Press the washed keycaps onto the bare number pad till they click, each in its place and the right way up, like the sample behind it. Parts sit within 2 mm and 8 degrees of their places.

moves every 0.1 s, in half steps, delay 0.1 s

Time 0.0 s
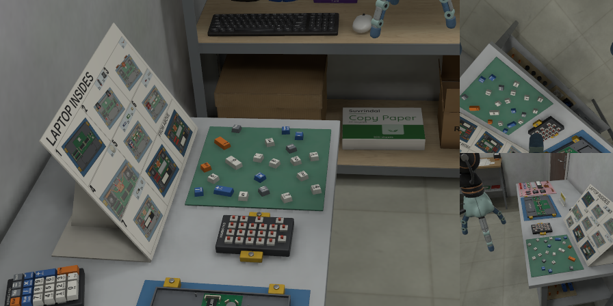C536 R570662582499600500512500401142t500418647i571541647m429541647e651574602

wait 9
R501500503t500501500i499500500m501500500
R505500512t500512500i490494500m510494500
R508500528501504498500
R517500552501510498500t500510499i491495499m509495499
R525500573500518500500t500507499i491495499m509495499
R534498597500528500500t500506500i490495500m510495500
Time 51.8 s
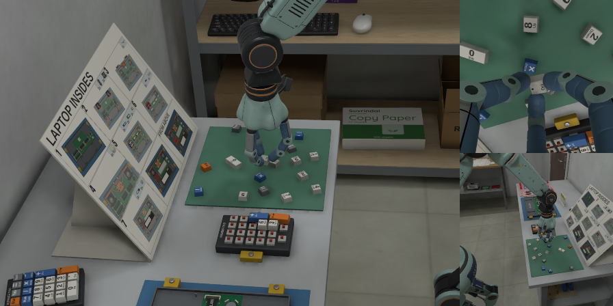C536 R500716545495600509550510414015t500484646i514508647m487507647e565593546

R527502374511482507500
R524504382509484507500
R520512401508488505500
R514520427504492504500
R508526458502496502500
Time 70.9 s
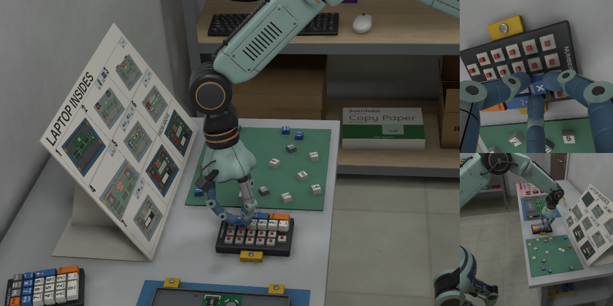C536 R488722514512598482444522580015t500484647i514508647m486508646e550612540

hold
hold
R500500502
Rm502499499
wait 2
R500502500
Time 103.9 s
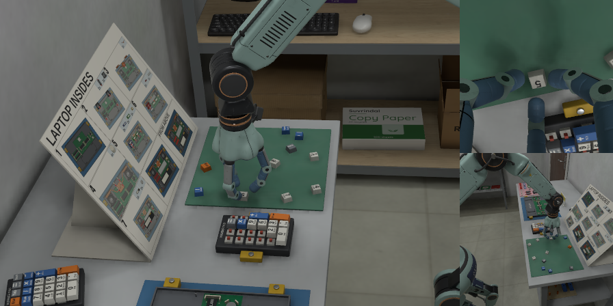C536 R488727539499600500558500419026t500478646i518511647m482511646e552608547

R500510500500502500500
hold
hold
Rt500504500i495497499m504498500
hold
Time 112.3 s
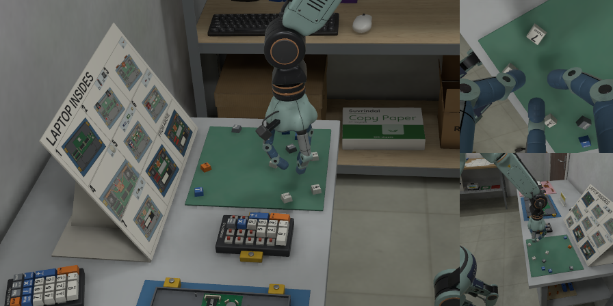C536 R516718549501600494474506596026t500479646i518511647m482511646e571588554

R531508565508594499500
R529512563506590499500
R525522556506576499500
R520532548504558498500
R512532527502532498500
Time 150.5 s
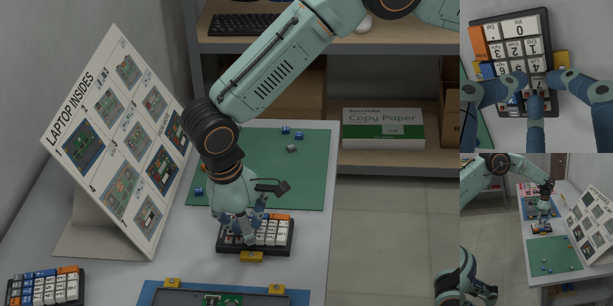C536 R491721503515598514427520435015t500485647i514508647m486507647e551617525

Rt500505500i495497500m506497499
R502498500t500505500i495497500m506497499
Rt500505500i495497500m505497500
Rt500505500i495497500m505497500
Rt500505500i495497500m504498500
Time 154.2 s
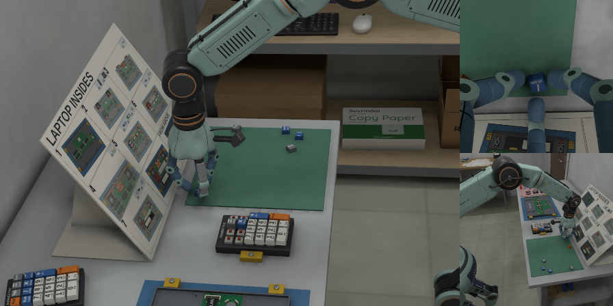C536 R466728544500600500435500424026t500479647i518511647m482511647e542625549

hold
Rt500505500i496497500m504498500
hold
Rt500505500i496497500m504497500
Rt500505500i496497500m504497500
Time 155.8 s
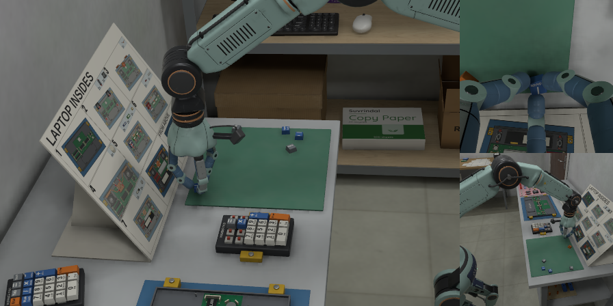C536 R466726544500600500435500424015t500484647i513507647m486508647e543623549

hold
hold
R500486496
R505472490500502498500
R519464469504506496500
R533464445509512493500
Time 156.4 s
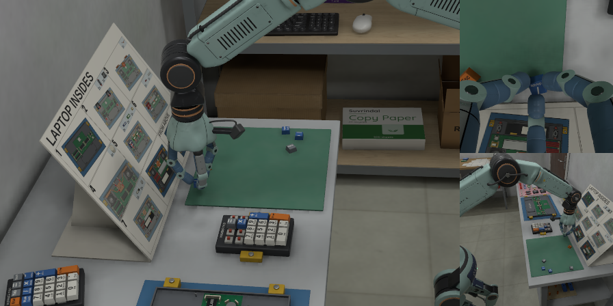C536 R468721542501600501434502425015t500484647i513507647m486508647e545620548

R545468416511518489500
R557482398513522485500
R559492397513522485500
R557502400511522485500
R545514424507516489500
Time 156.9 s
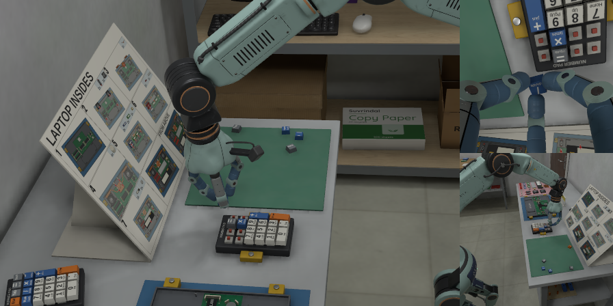C536 R482716517514598511422517440015t500484647i513507647m486508647e548617533

R533522441505512492500
R517524469502506496500
R507524489
R500516498
R500508500
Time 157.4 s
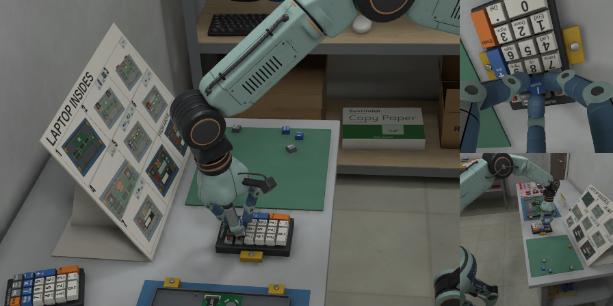C536 R487722508518598512419522445015t500484647i513507647m486508647e548621528

hold
hold
hold
R500504500
R500508500
R500508500
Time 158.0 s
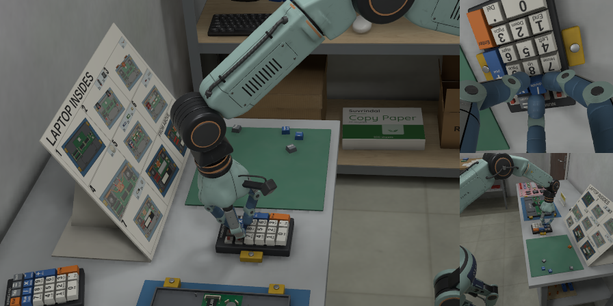C536 R487723508518598512420522445015t500484647i513507647m486508647e548621528

Rt500502500i498499499m502498499
Rt500501500i499500500m501500500
Rt500499500i501501500m499501500
Rt500496500i503502500m497502500
hold
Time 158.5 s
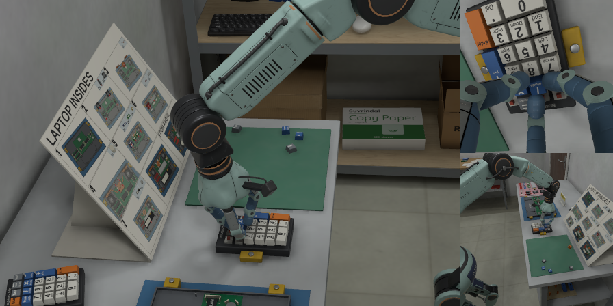C536 R487723508518598512420522445017t500483647i514508646m486508646e548621528

hold
R500500500m497502501
R500492500i503502501
R500484500t500506500i498499501m502499501
R502482502498500504500m504498500
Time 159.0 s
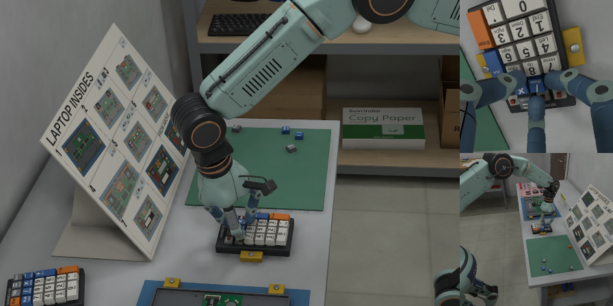C536 R487722508518598512420521445021t500481647i516509647m484510647e548620528

R506486504496500506500t500506500i496498500m505497500
Rt500506500i495497500m505497500
Rt500506500i495497500m504497500
Rt500506500i495497500m505497500
Rt500506500i495497500m505497500
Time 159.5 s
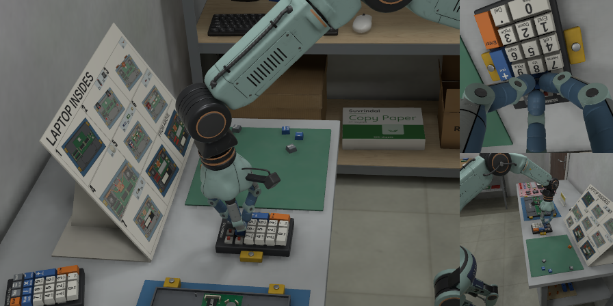C536 R488720509515598510419518444003t500492647i509505647m491505647e550617529

Ri495497500m505497500
R500504500t500503498i496498498m503498498
R500512500t500505497i495497497m505497497
R500518500i495497497m505497497
R500522502
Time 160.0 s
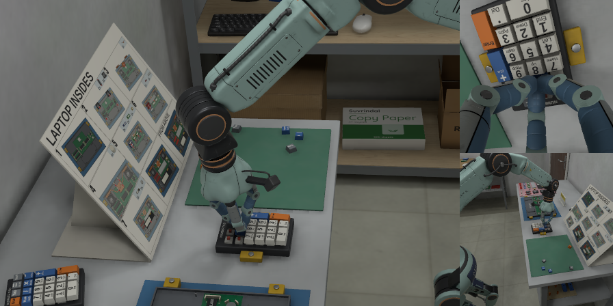C536 R488722509515598510419518444000t500493647i506503647m493504647e549618529

R500526502t500505498
R500530502
R502530502
R502526502
R502510502t500506497
R504490504t500505497i496501499m503501499
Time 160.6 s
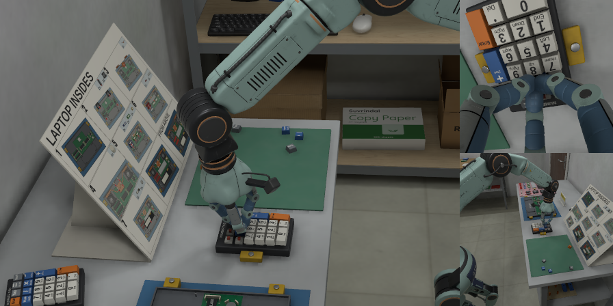C536 R487722509514598510419517444000t500492648i506502646m494502646e549618529

R500478520500500500500t500500499i500502500m500502500
R499470540t500491500i507505500m493505500
R498480572498504504500t500486500i512507500m489507500
R497492600498506504500
R496498618497506506500t500493499i507504500m493504500
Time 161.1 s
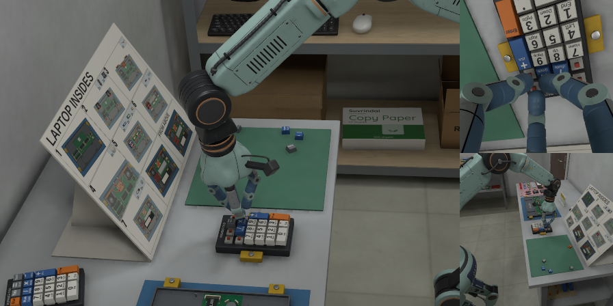C536 R487718520513599509418516446017t500482647i514508647m486508647e551611537

R494500622496506506500
R495500624496506506500t500500499i501500500m499500500
R495500626497506508500
R495500624497506508500t500501500
R495500626497508506500
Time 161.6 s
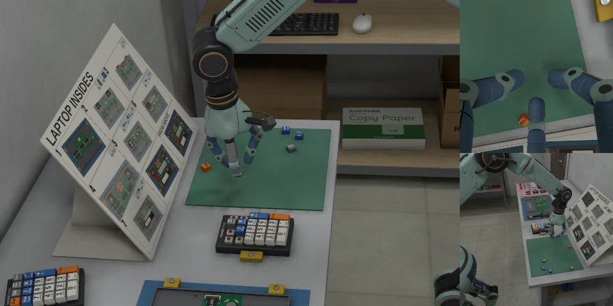C536 R486717554508600504414509450026t500479646i519511647m482511647e553606555

R495500626497508506500
R496502622497506508500
R496508616497506508500
R497514604497506506500
R495524582500504504500
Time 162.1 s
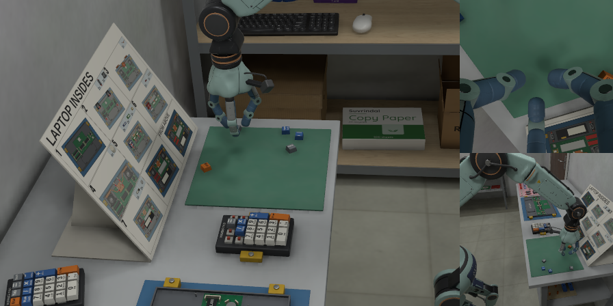C536 R485719587502600500411502455026t500479646i519511647m482511647e553609571

R497532558500502504500
R499534530
R501526510
R500514500
hold
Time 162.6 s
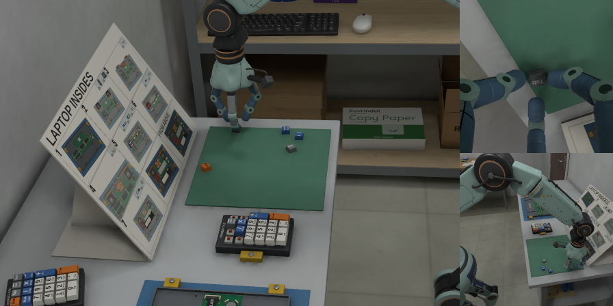C536 R484726598500600499410500456026t500479646i519511647m482511647e551613576

hold
hold
R500508500
R500516500
R498516500
R498512500
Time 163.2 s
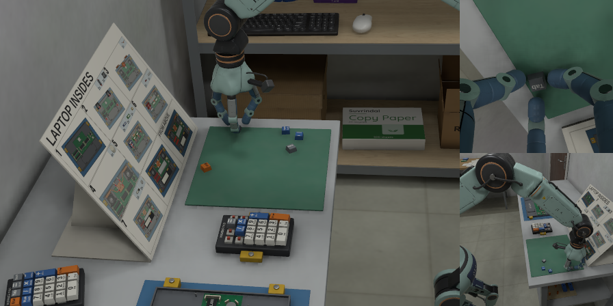C536 R484728598500600500410500456026t500479646i519511647m482511647e550615576

hold
hold
Rt500504500i495497500m504497500
hold
Rt500504501i495497500m505497500
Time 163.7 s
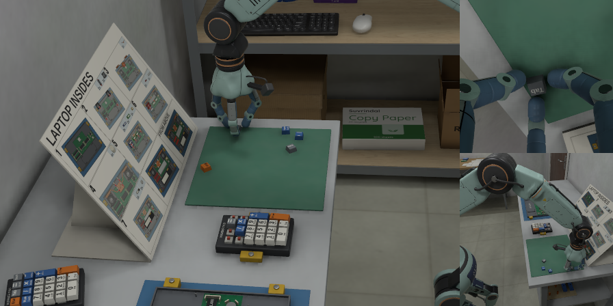C536 R484729598500600500410500456022t500481646i517510647m483509647e550615576

Rt500504501i495497500m505498500
Rt500505500i495497500m505498500
Rt500502498i496498498m503498498
hold
hold
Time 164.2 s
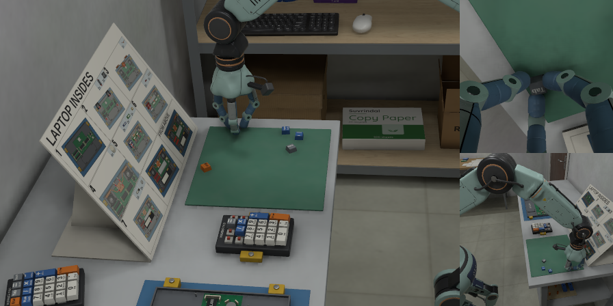C536 R484729598500600500410500456015t500484647i513508647m486508647e550615576

Ri498498498
R500496500
R500492500
R500486500
R502482500
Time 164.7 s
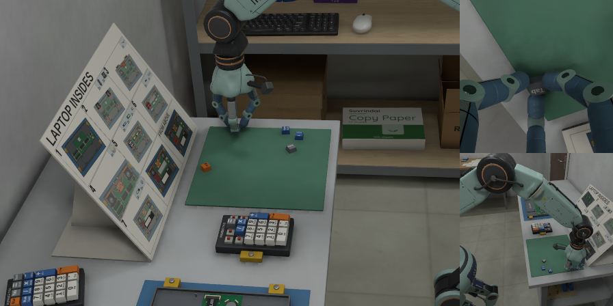C536 R484727598500600500410500456015t500483646i513507647m486508646e551614576

R502488500
hold
hold
R498486496
R499472488500500498500
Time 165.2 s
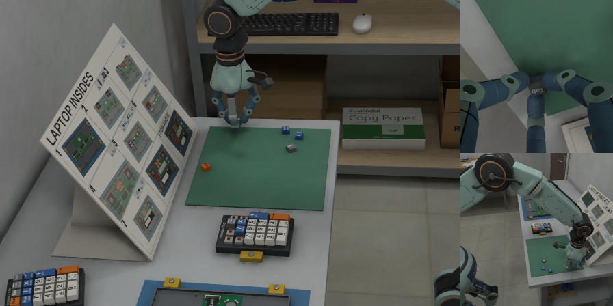C536 R484725597500600500410500456015t500483646i514507647m486508646e552613576

R499464460502498496500
R498464428502496496500
R497470395504494494500
R497480375505492490500
R497490369505492490500
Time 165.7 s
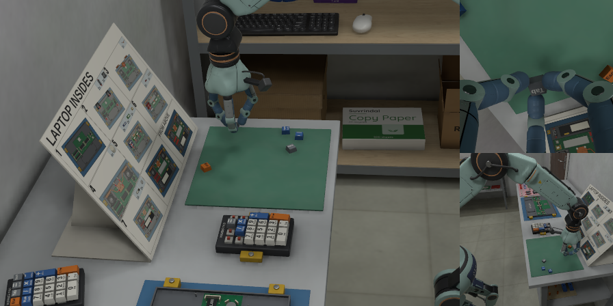C536 R484717576505600503412506453015t500483646i514507647m486508646e553607564

R495496367503492490500
R497500367503492490500
R497500365505492492500
R497500365505492492500
R497502367505492492500
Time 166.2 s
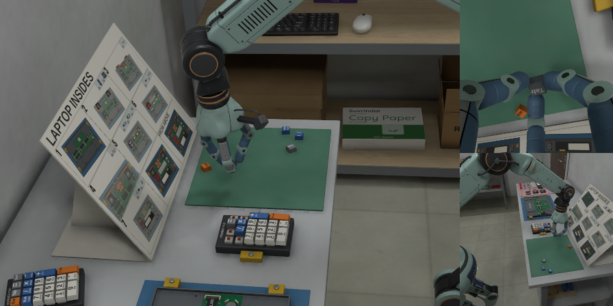C536 R483716540512599508417515447015t500483646i514507647m486508646e550611545

R497504373505492492500
R496506379503492492500
R496514401503494494500
R498522428
R500528458500498498500m502498499
